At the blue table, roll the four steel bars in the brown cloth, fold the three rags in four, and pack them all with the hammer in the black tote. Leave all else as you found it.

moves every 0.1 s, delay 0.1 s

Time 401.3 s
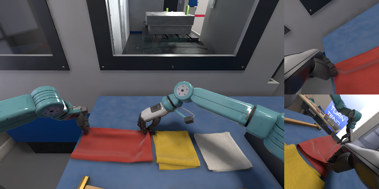C535 R506609339482598499402482492000t516543624i522552626m504550625e586560293 L444609342517597485516483403000t517459624i521450626m505458623e386555274 E500536

Re499496502
R500500500 Le500496501
hold
hold
hold
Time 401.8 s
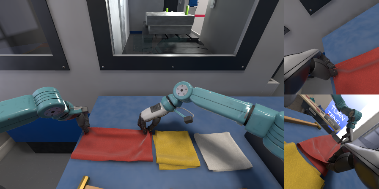C535 R507610340483599499402483492000t516543624i522552626m504550625e585559293 L444609342517597486516483403000t517459624i521450626m505458623e386554274 E500536

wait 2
Rt502527487i497481491m501493496 Lt502474488i498519491m500503498
Rt501509495i499497498m500504499 Lt500490495i500503498m499491501
Rt499488500i500514501m500515501 Lt498511500i500487500m499477502
Rt499480500i499519500m500520501 Lt498520501i500481501m500473504
Rt499475500i498518499m500516500 Lt499522501i499481500m501480501
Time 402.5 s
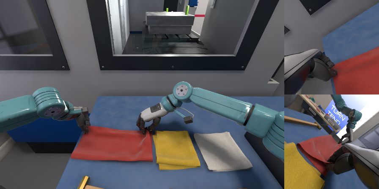C535 R506610340483599499402483492012t515535624i522562627m504562625e585559293 L444609342517597485516483403013t515467624i521440626m504438625e386554274 E500536

Rt500485500i499511499m500511500 Lt500513500i500487499m501489500
Rt500494500i500504499m500505500 Lt500504500i500495499
hold
hold
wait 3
R501498500 L500498501
